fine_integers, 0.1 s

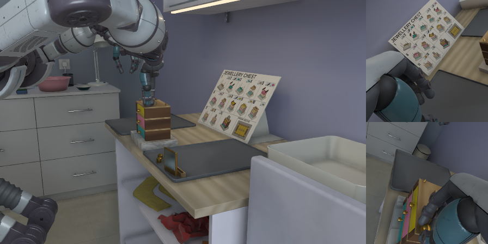R 583 -1 184, -2 2 -100, 9 100 1, 6, tips 20 45 152, 33 71 154, 9 72 153. L 500 411 271, 5 -1 -100, -97 23 -6, 28, tips 22 -34 153, 34 -83 155, 9 -82 154. Base. Camera 529 -1208 388, 15 96 -23, 99 -15 0
58335,-87,18371,-1453,-31196,-226,610,2046,4501,15201,3346,7148,15385,859,7155,15349,50049,41130,27058,-19265,24368,-666,2826,2157,-3370,15284,3407,-8261,15500,868,-8210,15450,0,0,0

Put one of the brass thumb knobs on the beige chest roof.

58265,11,18359,-5370,-30883,-361,0,2317,6184,14605,3181,6314,15036,826,6395,15032,50060,41188,27030,-19265,24364,-659,2841,2169,-3354,15287,3405,-8268,15498,865,-8203,15447,4,-7,0
